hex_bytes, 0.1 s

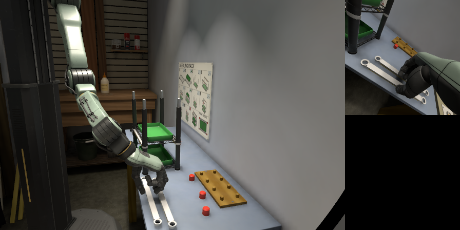R -75 430 695, 3 100 1, 96 -3 27, 27, tips 19 33 148, 31 79 150, 8 79 150, -13 49 80. Base. Camera 476, 0 23 97, 100 -2 0

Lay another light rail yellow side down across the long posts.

8037EE844800800800C45800800800800800800800800800800800800800800800
